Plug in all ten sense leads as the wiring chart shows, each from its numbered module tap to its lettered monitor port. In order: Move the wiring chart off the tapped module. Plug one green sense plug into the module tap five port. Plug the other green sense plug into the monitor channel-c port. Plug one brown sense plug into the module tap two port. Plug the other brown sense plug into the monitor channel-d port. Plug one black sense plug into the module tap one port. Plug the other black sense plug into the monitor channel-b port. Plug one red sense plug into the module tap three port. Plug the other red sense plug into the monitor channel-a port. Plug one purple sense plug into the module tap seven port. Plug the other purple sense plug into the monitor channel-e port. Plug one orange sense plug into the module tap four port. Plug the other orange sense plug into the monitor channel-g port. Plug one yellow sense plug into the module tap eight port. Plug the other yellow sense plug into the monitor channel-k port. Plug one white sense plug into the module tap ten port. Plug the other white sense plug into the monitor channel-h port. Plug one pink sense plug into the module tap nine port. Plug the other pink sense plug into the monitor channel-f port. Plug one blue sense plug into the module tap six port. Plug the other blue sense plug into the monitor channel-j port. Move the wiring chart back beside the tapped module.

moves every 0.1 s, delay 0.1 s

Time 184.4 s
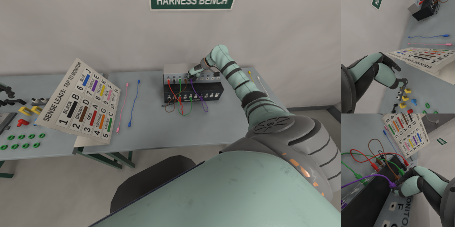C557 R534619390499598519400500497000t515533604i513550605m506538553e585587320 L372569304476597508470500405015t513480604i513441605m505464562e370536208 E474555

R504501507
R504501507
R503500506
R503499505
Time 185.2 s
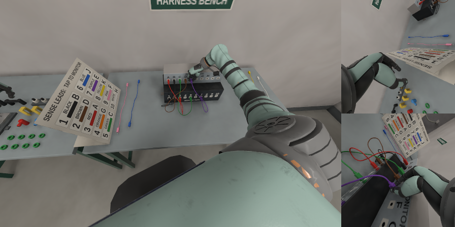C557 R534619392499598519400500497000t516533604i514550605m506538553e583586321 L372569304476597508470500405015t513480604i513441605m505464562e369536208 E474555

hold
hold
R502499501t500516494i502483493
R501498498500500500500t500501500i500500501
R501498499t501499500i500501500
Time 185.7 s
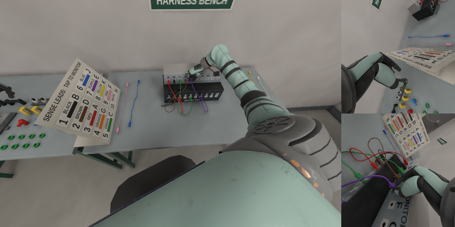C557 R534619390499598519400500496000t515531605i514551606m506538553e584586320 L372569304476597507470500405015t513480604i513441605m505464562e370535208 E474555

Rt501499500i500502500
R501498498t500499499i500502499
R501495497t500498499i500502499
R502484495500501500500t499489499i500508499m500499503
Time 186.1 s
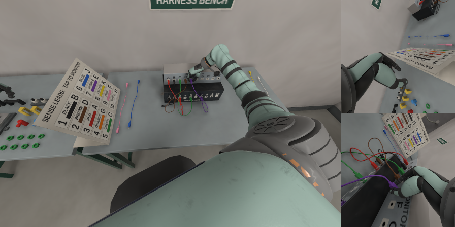C557 R534619390499598519400500497003t516530604i514554605m506538553e585586319 L373569304476597507470500405015t513480604i513441605m505464562e370535207 E474555

R505474491500504500500t498490500i499507500m500499506
R515480484500513500500i499504500m500499507
R526492478500522500500i499500500
R531501476500527501500t499499500m500500504e534505466
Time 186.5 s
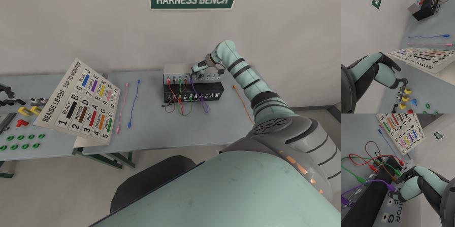C557 R543611382505598519402500522015t514520604i513560605m506536560e597584312 L373569304476597507470500405015t513480604i513441605m505464562e370535207 E474555

R531506476499528501500e529507464
R531509477499528500500
R531509478500528500500
R531508478500528500500
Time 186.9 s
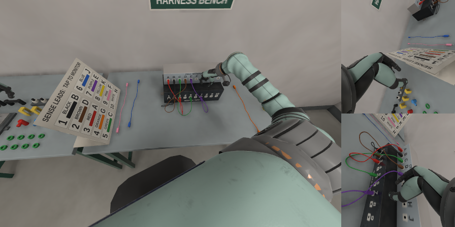C557 R557616372511598515421500561015t513520604i513559605m506536562e609586295 L372569304476597507470500405015t513480604i513441605m505464562e369535207 E474555

R531508477499528500500e515505466
R531509477499528500500e510508467
R532509478500528500500e507508468
R532509477500528500500e505508469
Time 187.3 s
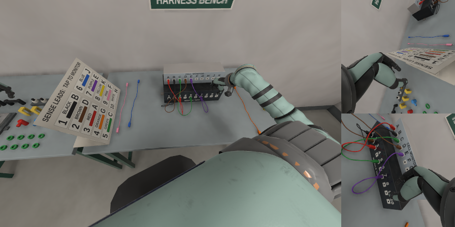C557 R569619364515598510449499586015t513520604i513559605m506536562e615589280 L372569304476597507470500405015t513480604i513441605m505464562e369535207 E474555

R531509477499528500500e502509471
R531509478499529499500e499510473
R532509478499529499500e497511474
R532509477499528500500
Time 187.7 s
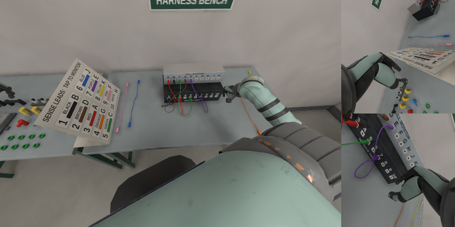C557 R585624353517599501497500600015t513520604i513559605m506536562e615593267 L372569304476597507470500405015t513480604i513441605m505464562e369535207 E474555

R532509477500528500500
R532509477500529499500
R532510477499529499500
R532510477499528500500
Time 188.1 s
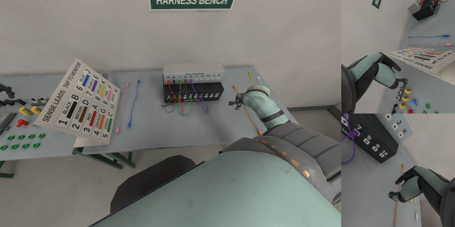C557 R598628344516599495535499594015t513520604i513559605m506536562e612598257 L372569304476597507470500405015t513480604i513441605m505464562e369535208 E474555

R531510478499528500500
R531510478499529499500
R532510477499529500500
R532510477499528500500
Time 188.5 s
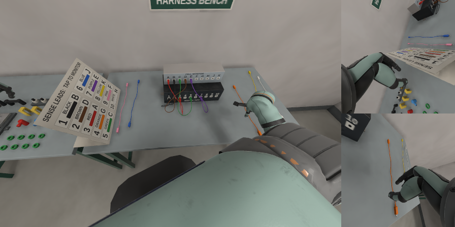C557 R614632333511599488575500566015t513520604i513559605m506536562e606603251 L372569304476597507470500405015t513480604i513441605m505464562e369535208 E474555

R532510477499528500500e486513497
R531510478499529500500e486512501
R531510478499528500500
R530511478499527500500
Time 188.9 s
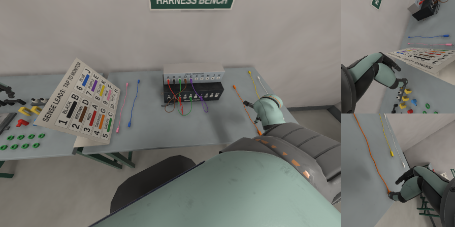C557 R627636324505599485594500533015t513520604i513559605m506536562e600608250 L372569304476597508470500405015t513480604i513441605m505464562e369535208 E474555

R526513481499525500500
R516517488499515500500
R505520495499506500500e501500499
R501514498e502499499
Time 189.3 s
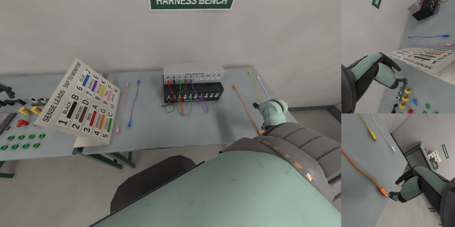C557 R634643318502599484600500508015t513520604i513559605m506536562e597611250 L372569304476597507470500405015t513480604i513441605m505464562e369535208 E474555

R500506500
hold
hold
hold
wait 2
